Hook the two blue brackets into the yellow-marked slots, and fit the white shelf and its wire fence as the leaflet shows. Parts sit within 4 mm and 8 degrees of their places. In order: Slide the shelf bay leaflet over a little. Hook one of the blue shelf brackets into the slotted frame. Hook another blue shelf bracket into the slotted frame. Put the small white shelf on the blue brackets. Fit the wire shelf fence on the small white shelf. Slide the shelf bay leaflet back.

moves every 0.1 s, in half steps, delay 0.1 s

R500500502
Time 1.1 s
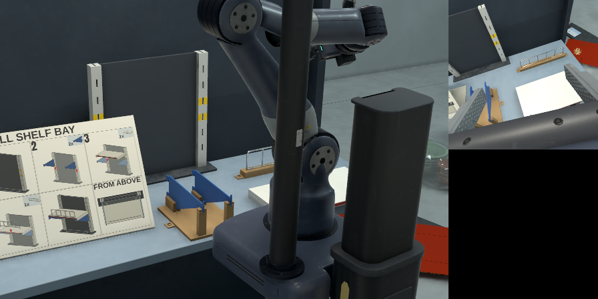C523 R558617666473552581592489538110e501573577

E510493
E533478
R502500500 E559462
E573453
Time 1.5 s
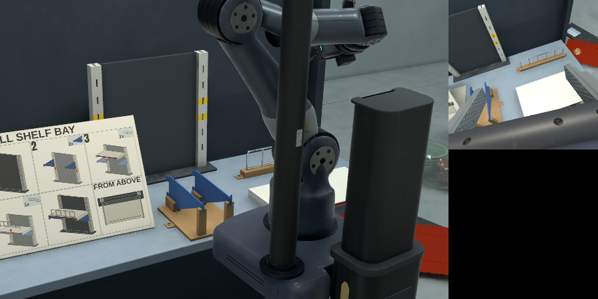C523 R558617666473552581592489538110e501573577

E564459
hold
hold
hold
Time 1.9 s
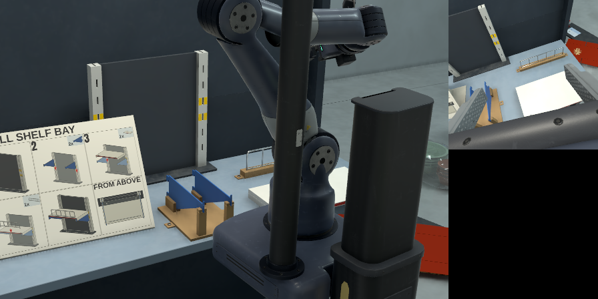C523 R558617666473552581592489537110e501573577

hold
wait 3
R503522505492494498500
R507546510485486496500
R510566515479480494500
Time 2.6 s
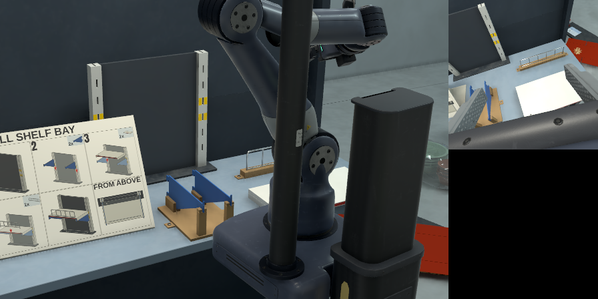C523 R558620667472556578591489541110e506570577

R508576515477476492500
R503576511478474490500
R497572510479472488500
R492556508484472483500
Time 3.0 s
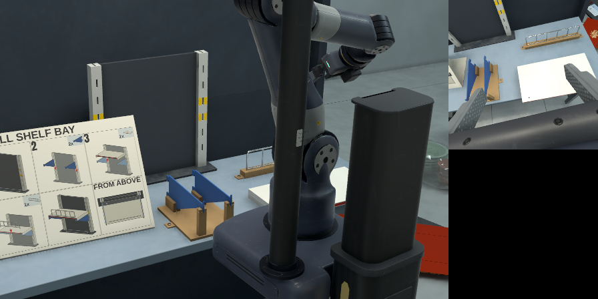C523 R559636670463569562581491558110e523563583

R488546505487470480496
R487536503491470479500
R486526504496470478497
R486522504498470477500
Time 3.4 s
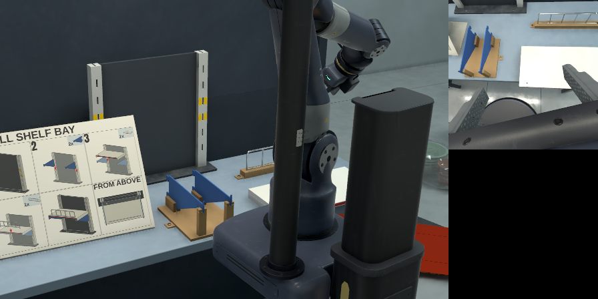C523 R557646671462580547564486576103e530561585

R486520504498470479496
R486518504500470479500
R486516506500470477497
R486516506500470477500
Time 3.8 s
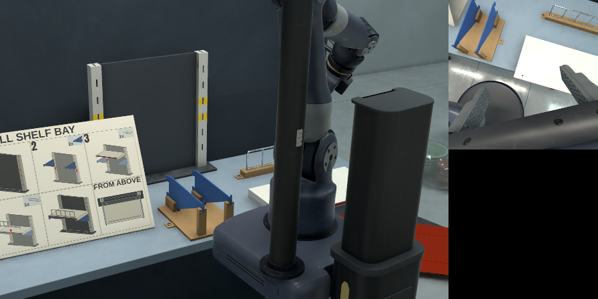C523 R554650672465585539545479587099e533561586

R485514508502470480497
R485514508503468480500
R485512510503468480497
R485510510503470480500
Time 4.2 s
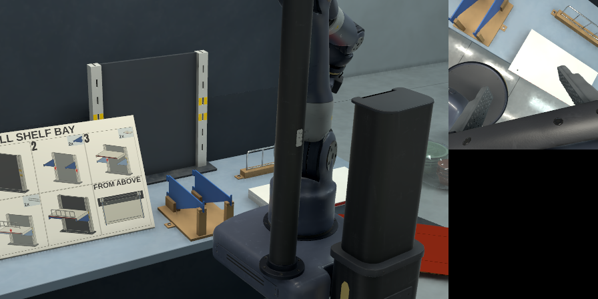C523 R550653674472591532516471595090e537560586

R485508510503468480497
R484508512505468481500
R482506514505468481497
R480504513505468481500
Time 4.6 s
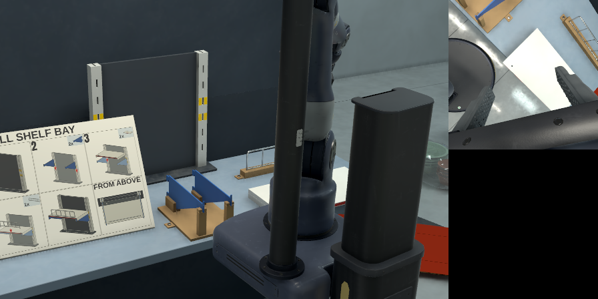C523 R546655676479593529489468594084e540560587

R480504513507468481497
R480504513507468483500
R477502514507468483496
R475500516507468483500
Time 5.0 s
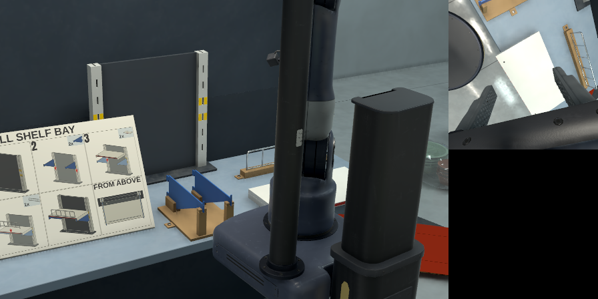C523 R542656679485594529465467588081e541560588

R473500513509468484497
R471498513509468484500
R470498512508466486497
R467496514508466486500
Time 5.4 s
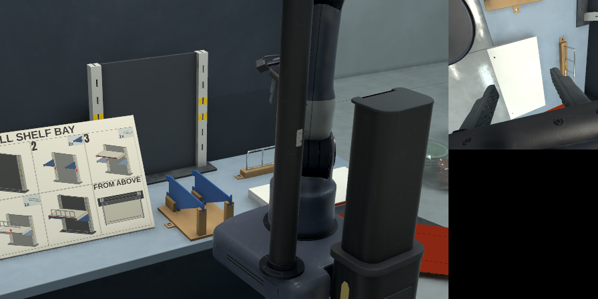C523 R536656682490594532441468574074e543560589

R465496513510468486497
R463496513510468486500
R461496512510466486496
R459494511512466487500
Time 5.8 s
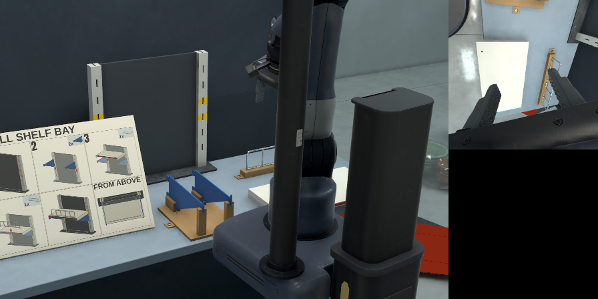C523 R527655685492593536419472552064e545560590

R456492508512466487497
R453492505511466489500
R451490505511466489496
R451490503511466489500
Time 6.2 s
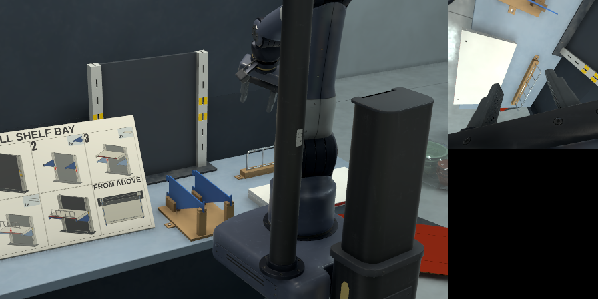C523 R519654686491590542407477530061e546560591

R448490500511466489497
R447490497511466491500
R443490496513466491496
R442490492513466491500
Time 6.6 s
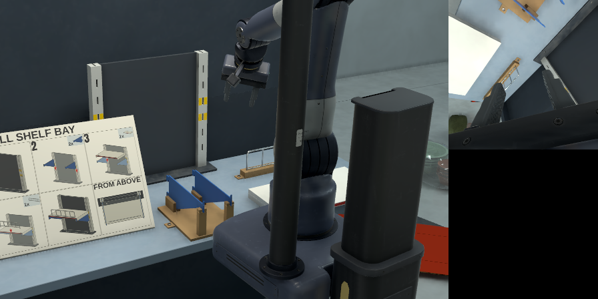C523 R506651686487587547401485500050e548560592

R439490487513464491496
R438488483512464493500
R437488480512466493496
R436488478512466495500
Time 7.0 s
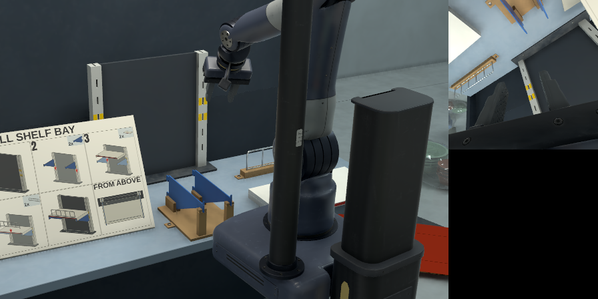C523 R494650683481584551403492477046e549560593

R439490474510468494500
R453492476509474496500
R464492481507480498500
R482496491502488499500
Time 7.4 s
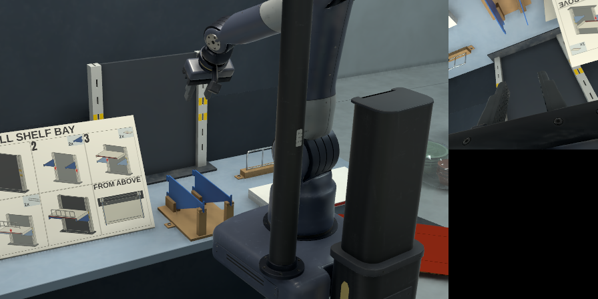C523 R480647678472580553412499453042e550560594

R494500498500496500497
R500500500
hold
hold
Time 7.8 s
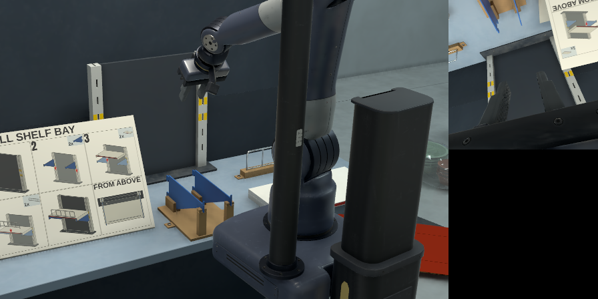C523 R479647677470580552413500450039e550560595

R502500501
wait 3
R502504501
R502514501e500514500
R500526500e501528498
R500534500e502538499
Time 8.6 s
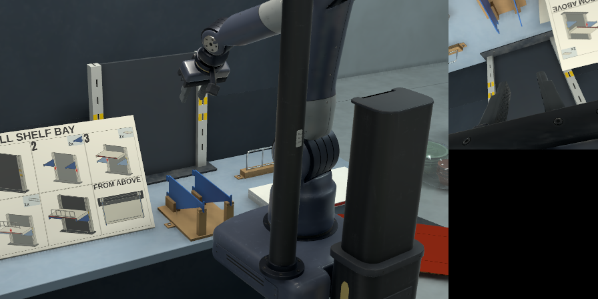C523 R479648677470580552413500450039e550560595

R500542500e500540500
R502550501e497540503
R502550501e497540503
R501544502e498542501
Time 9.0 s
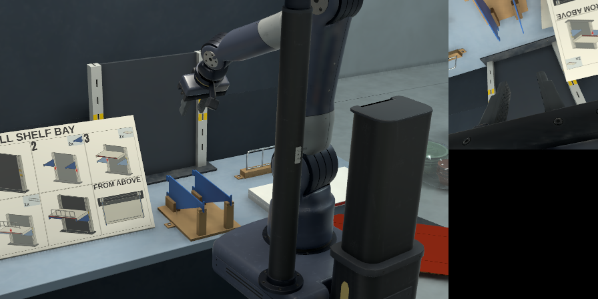C523 R479658677470580552413500450039e550569595

R500540500e500542500
R500540500e500542500
R502540501e500540500
R502540501e500540500
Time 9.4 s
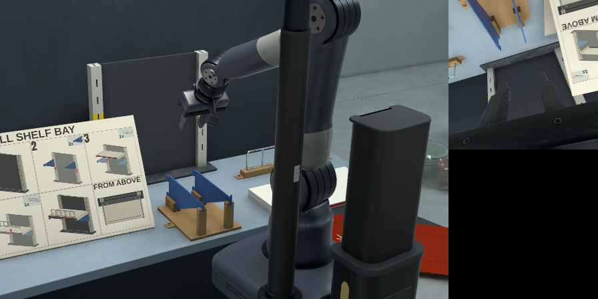C523 R479668677470580552413500450039e549580595

R502540501e500540500
R500538500e500540500
R500538500e501540498
R500538500e500540500
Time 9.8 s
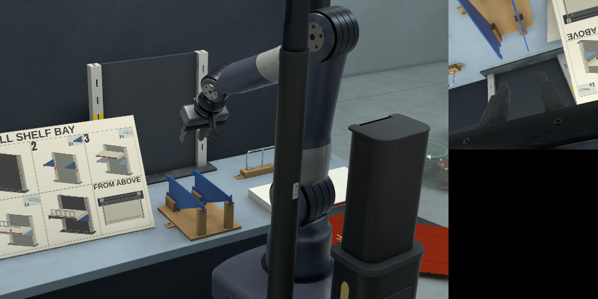C523 R479676677470580552413500450039e549587595

R502540501e501542498
R502542501e500542500
R502542501e500542500
R500540500e500542500
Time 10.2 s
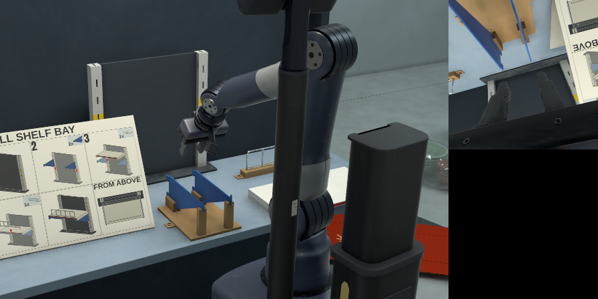C523 R479685677470580552413500450039e549596595

R500540500e500542500
R500540500e500540500
R502540501e500540500
R502540501e500542500
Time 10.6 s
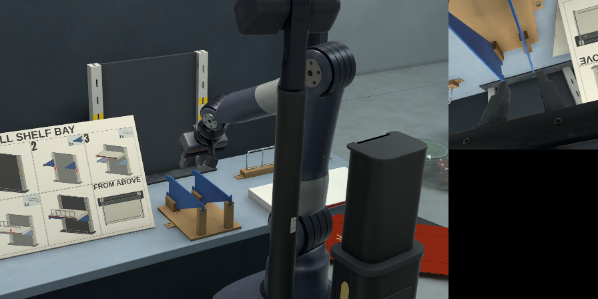C523 R479695677470580552413500450039e549607595

R500534500e503542497
R500526500e506540493
R500514500e505526495
hold
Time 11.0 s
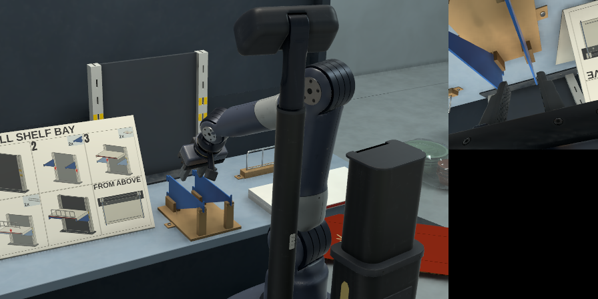C523 R479701677470580552413500450039e550613595

hold
hold
R502502501
hold
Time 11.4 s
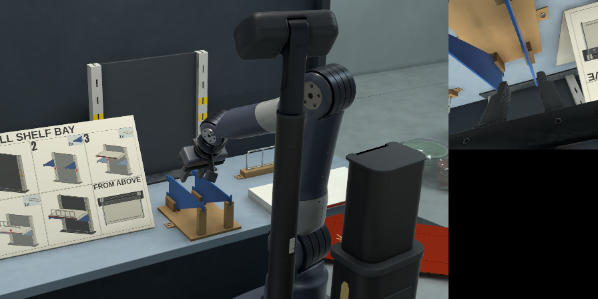C523 R479702677470580552413500450039e550615594

R497502503500498500497
R490502507502488501500
R480502511502478501492
R471504513501470502500
R465506515501464502494
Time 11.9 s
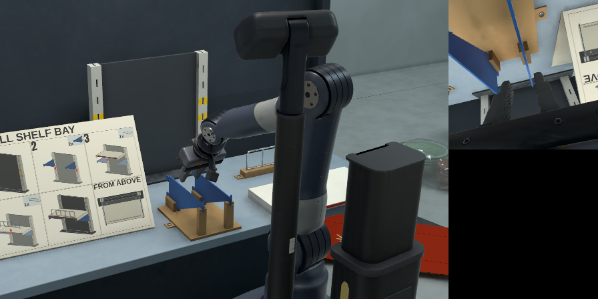C523 R475702678464580549420500441031e547614597

R466506517502462501500
R466506517502462501494
R465506515502462501500
R465504515502464501497
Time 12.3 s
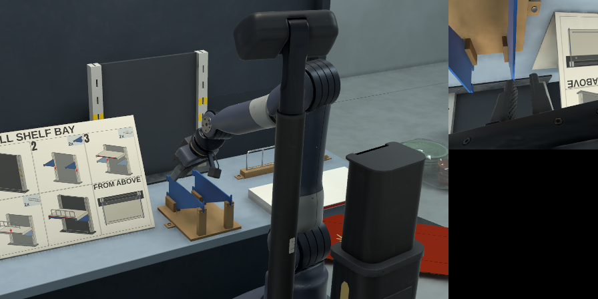C523 R468704682451579538439500421019e541614604

R467504516500462500500
R464504517499460502500
R466502517501462502500
R465502519502464501500
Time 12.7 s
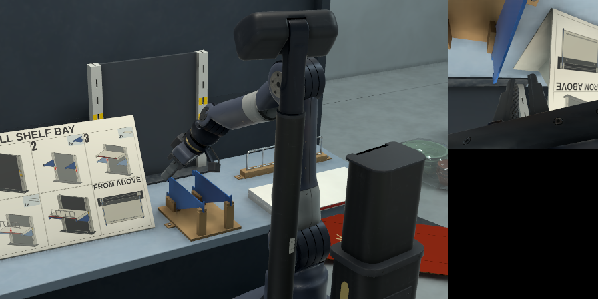C523 R461705685443578524461500408015e536615611

R465502519502462501500
R465502519499462502500
R464500519499462502500
R463504514499464502500
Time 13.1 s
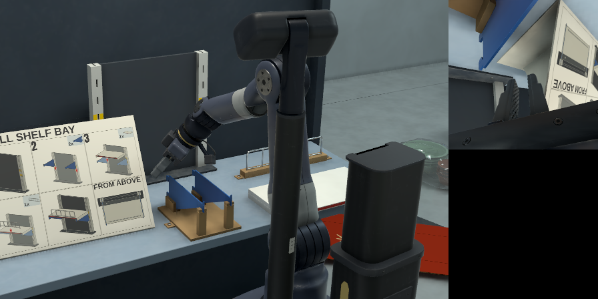C523 R452705690437578506492500400015e528619625

R462518502502472501500
R466526488502480501500
R481520472500490500500
R496510462
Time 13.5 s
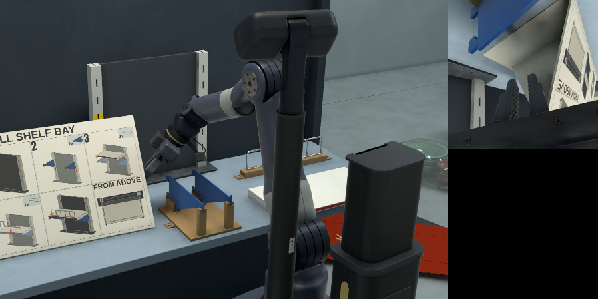C523 R445709690437578495510501401015e523622631

R505502460
R509500461
R511500461
R511500461
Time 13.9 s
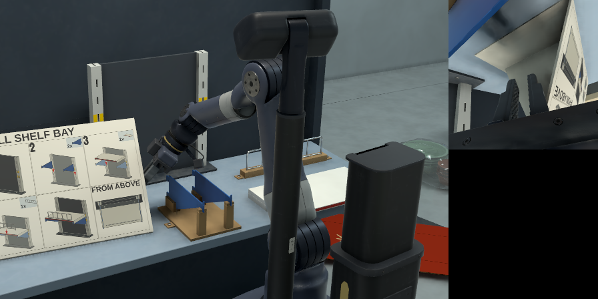C523 R445710681437578494511501401015e525619626

R508498463
R508498463
R508500463
R508500463
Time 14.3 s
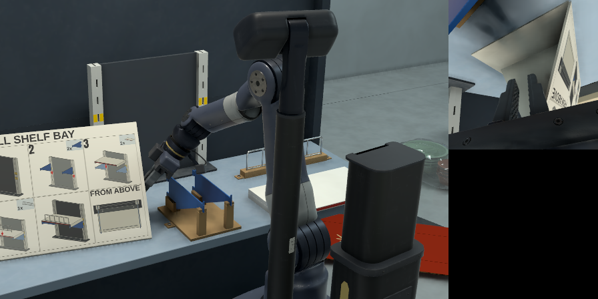C523 R447710673437578494511501401015e528617620

R508500463
R511500461
R510500463
R509500469
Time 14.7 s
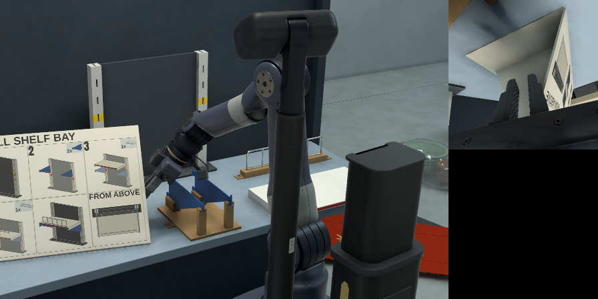C523 R448710665437578494511501401015e531616615

R505498483
hold
R500500500
hold
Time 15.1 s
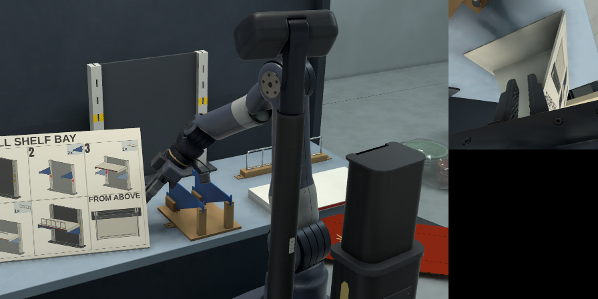C523 R449710661437578494511501401015e532616613

R503496505
R506486522500506500500
R510480538499516498500
R514482537497526495500
R518486532496534493503
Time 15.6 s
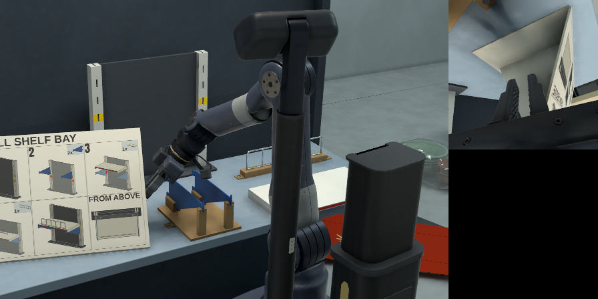C523 R450708667438579498503500400015e533615613

R521488529496538493500
R522490525496538493500
R522490525496538493500
R522488525496538493500
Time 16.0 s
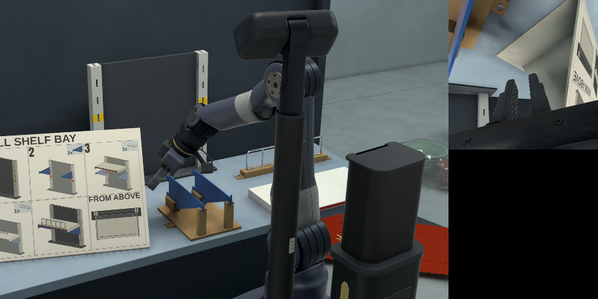C523 R454706672443582510479497402018e535615610

R522490525496538493500
R524490525496538493503
R525490524496538493500
R525490524496538493503
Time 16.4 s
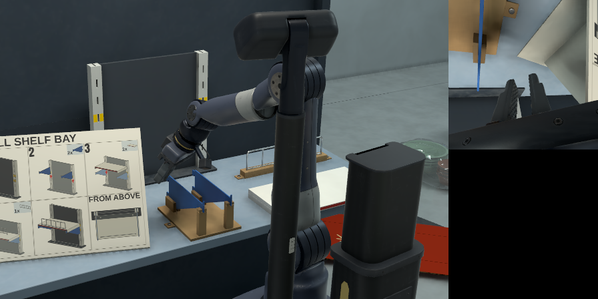C523 R460703678454585524449496414022e537615608

R523490523496536493500
R522492525496538493500
R524498525496538491500
R522506527496536493500
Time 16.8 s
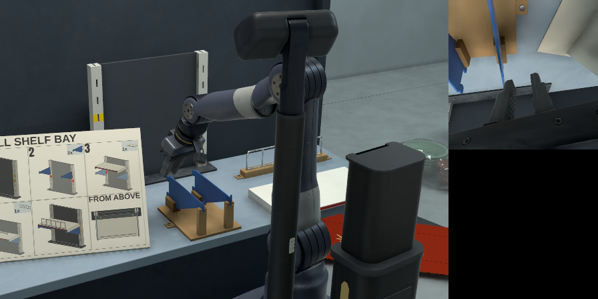C523 R464701684467589532427497432023e537615608

R515522527496532493500
R509540527497526495496
R499554525
R495558519500504500496
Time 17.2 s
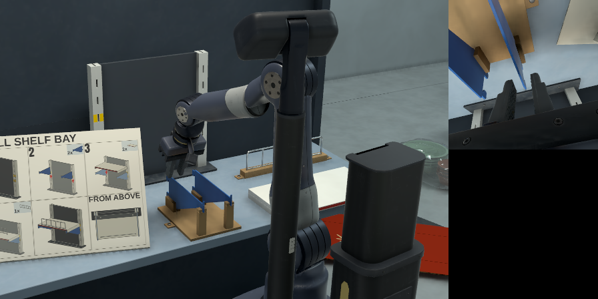C523 R467706689478591536414499448020e533615612

R491556516
R492546512
R498524506
R502506501
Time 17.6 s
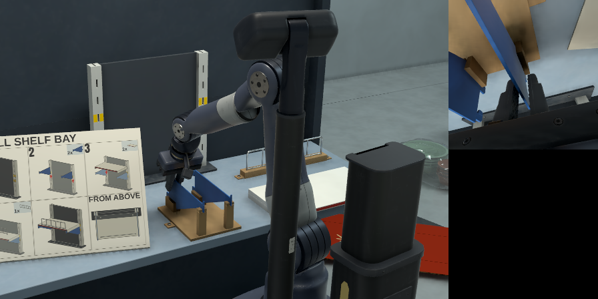C523 R465718693479591536413500450016e526618620

hold
hold
R500498500500500500484
hold
hold
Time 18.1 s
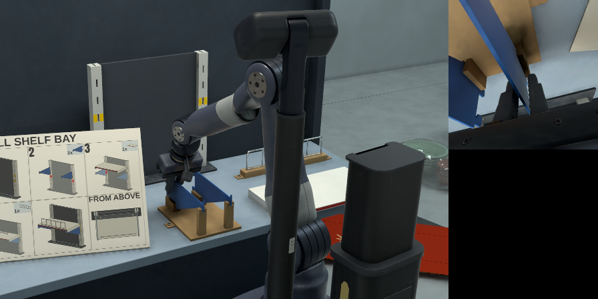C523 R465719693479591536413500450010e526618620

hold
hold
hold
R500474500
R499446502
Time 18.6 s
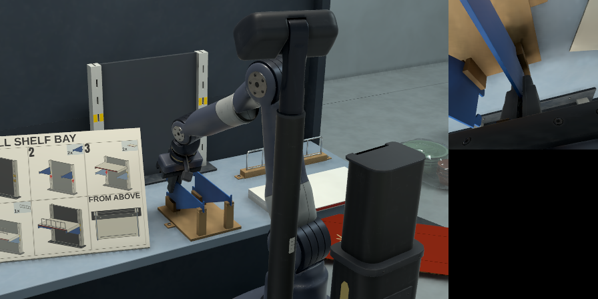C523 R465719693479591536413500450003e526618620

R492424514
R481418530500500500500
R464430554
R450450573502500501500
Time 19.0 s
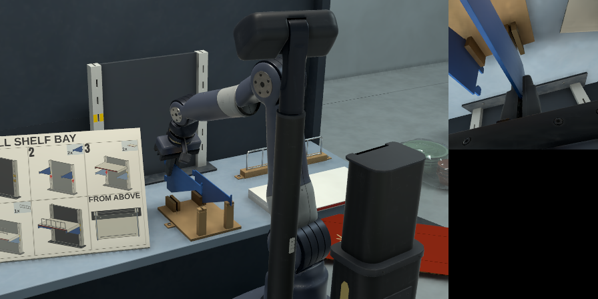C523 R462703697478591536414500450003e527617619

R445464584504500501500
R443464584
R440464574
R435466561503502503500
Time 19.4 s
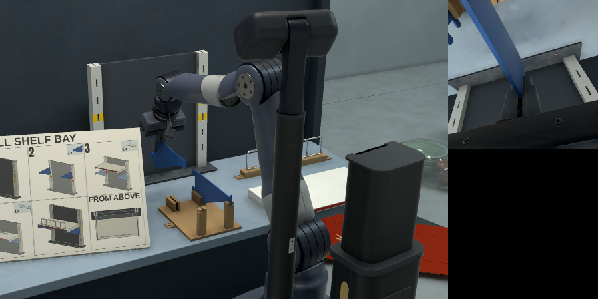C523 R451696713478590537414500450003e519622629

R431476531
R427484502
R429492480
R433496471
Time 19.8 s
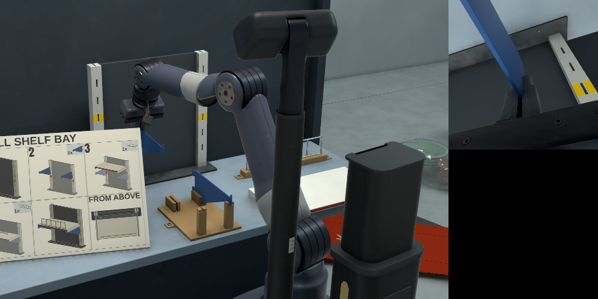C523 R436691720478589539413500451003e508629637

R445496472
R456496477
R475496487
hold
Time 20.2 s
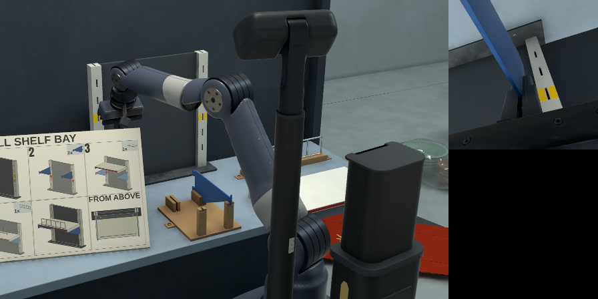C523 R423691715478589539413500451003e501633637

hold
hold
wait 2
R505496497
hold
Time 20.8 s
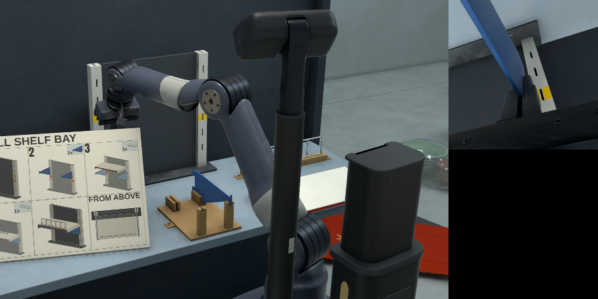C523 R422691715478589539413500450003e501633637

hold
R502496499
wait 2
R501494498
R497490497498498499500
R494490498
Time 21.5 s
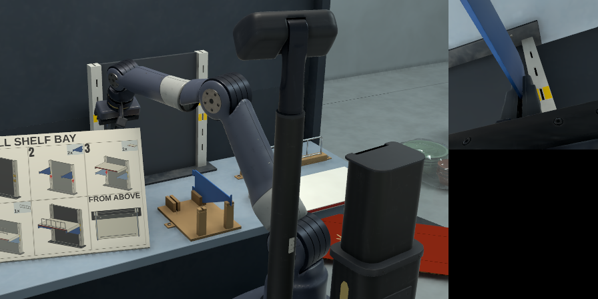C523 R422691714478589539413500450003e501633637

R492490498
R492490498
R495488496
R496490499
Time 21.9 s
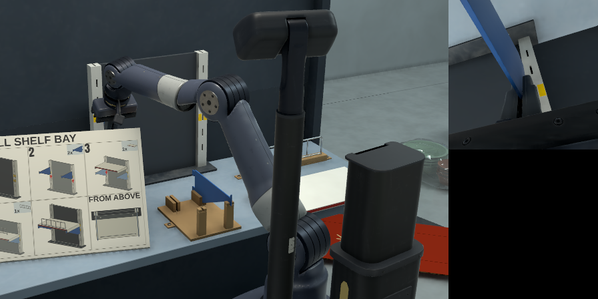C523 R420689714477590538414500450003e499634638

R494490498
R494490498
R496490499
R496490501
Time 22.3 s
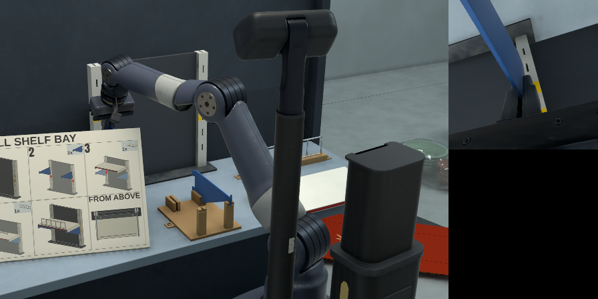C523 R419688714477590538414500450003e498635638

R497490503498500499500
R499488504
R499490504498500499500
R498492501
